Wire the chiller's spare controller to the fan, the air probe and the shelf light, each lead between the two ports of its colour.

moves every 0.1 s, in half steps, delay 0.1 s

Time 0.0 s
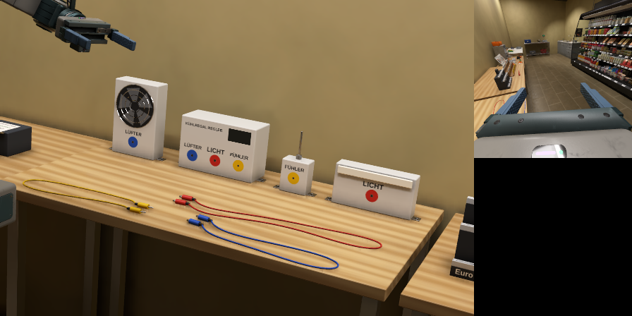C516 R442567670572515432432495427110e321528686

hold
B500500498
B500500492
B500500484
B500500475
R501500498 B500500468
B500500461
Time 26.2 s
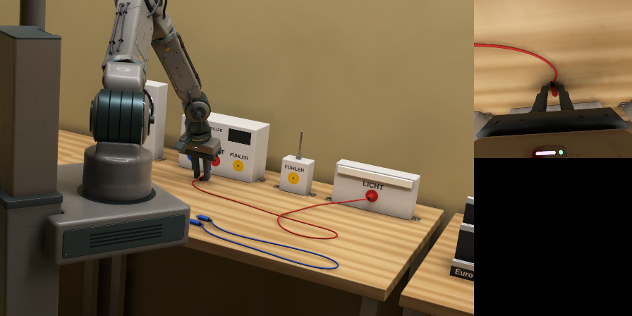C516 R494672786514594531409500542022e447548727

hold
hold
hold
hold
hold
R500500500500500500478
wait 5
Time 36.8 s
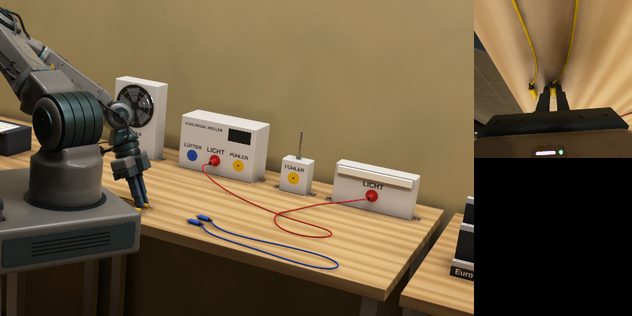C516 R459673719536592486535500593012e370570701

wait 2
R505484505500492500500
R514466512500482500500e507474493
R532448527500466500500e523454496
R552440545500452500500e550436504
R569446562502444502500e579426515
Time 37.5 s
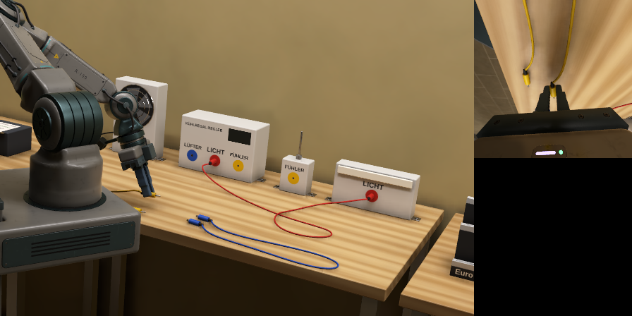C516 R464664723538592493517500599012e372564700

R580460571502438502500e602432522
R584474580502436500500
R585482586502436498500
R583492590502436500500
R579500589502434500500e630482523
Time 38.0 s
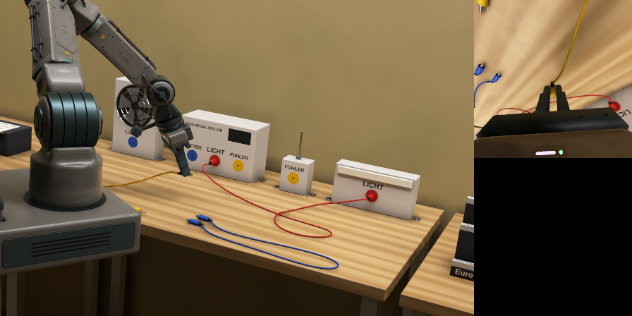C516 R486656744535592515461500592012e400547706

R574506593502434500500e622502523
R568512594502436500500
R561516591502442500500
R552520581502448500500
R536520566502462500500
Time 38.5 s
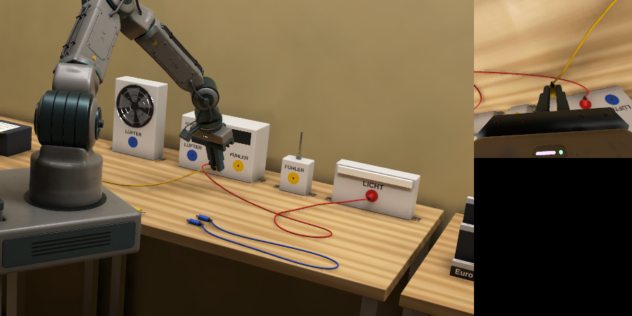C516 R506658768522592531417500556012e432549712

R523518548500476500500
R511512530500486500500
R505506517
hold
hold
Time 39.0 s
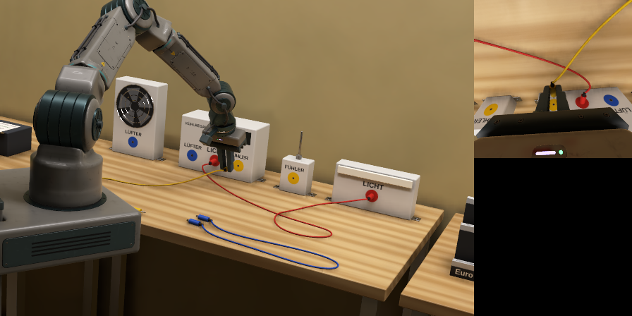C516 R511662778516592535409500542012e442557715

hold
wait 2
R503502507
R508504513
R515508521e506528513
R520508527e508534515
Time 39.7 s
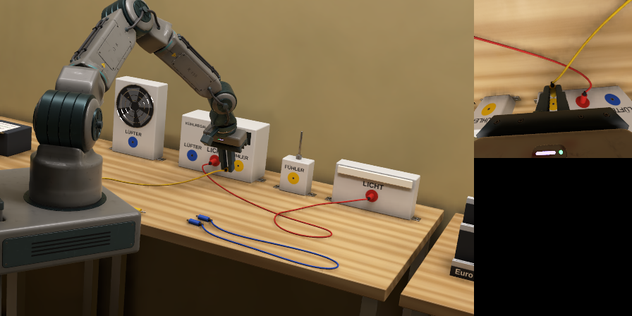C516 R512662780516592535409500542012e443558716

R516506529
R514502527
R511500522
R509500518
R509500520
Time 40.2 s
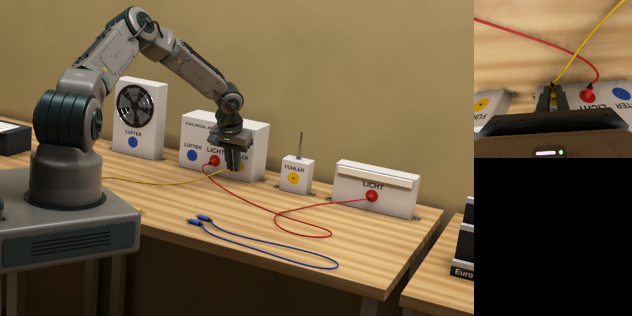C516 R515663786516593534409500542012e445566719

R511504522
R509504518502500500500
R511504522
R509504518
R509504520
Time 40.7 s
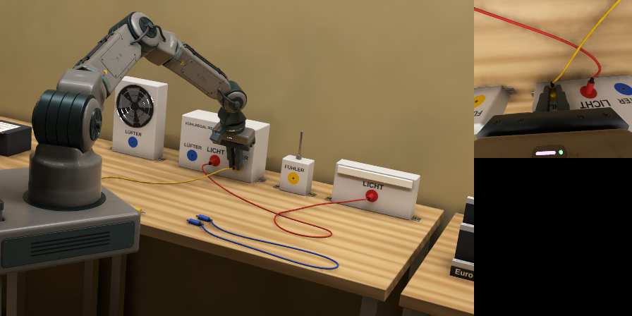C516 R517663789515593534409499542012e447569720

R511504522505500497500
hold
hold
R508504515
R505504509505500497500
R502504502
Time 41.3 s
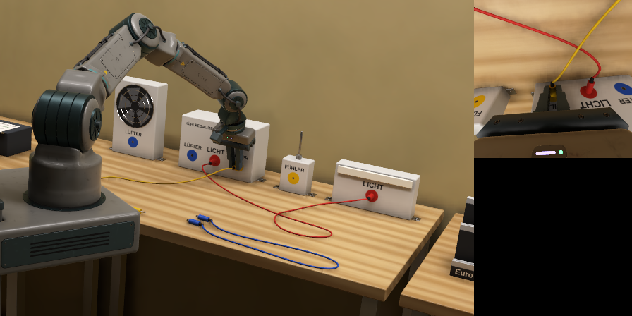C516 R517663789515593534409499542012e447569720

R498502498502500498500
R498502498
hold
hold
R498502498500500500520
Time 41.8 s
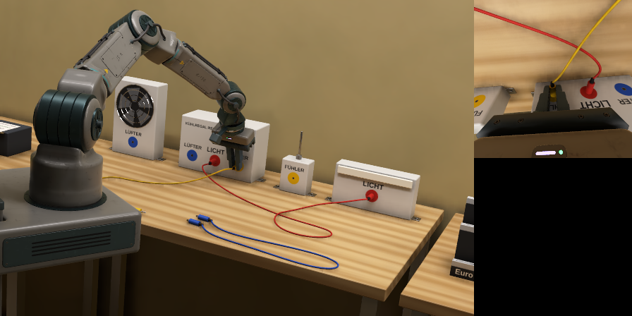C516 R517663789516592535409500542012e446568719

hold
R500500498
hold
R499496496
R497488493
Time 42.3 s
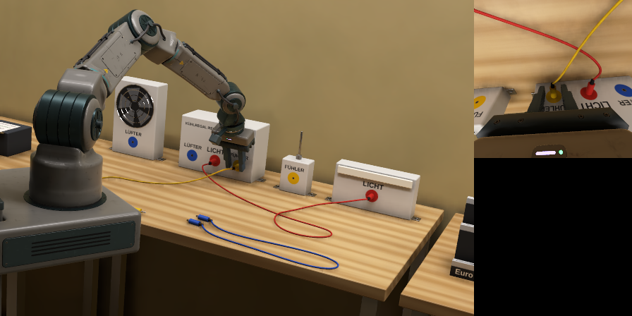C516 R516663788516592535409500542032e446567719

R489476480500504500500
R476462462500512500500e459454487
R459456439498522500500e436438480
R446460421498534500500e419432473
R437468409500544500500e406438469
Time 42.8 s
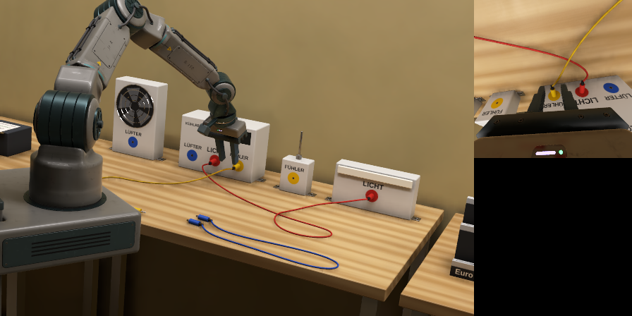C516 R508654776521592532417500556032e434553714

R432476404500550500500
R429482402498554500500
R429488400498554500500e390478468
R429492402498554500500e387492470
R427496401498552500500e386504468
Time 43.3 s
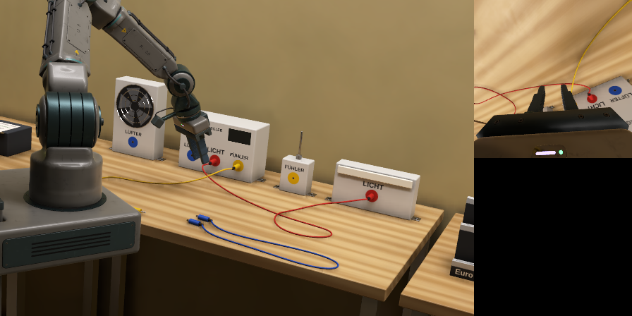C516 R491650752533592521448499585032e412544707

R427500401498552500500
R427506401498554500500
R427512401498554500500e391536462
R426518403498552500500e395546463
R431524412498550498500
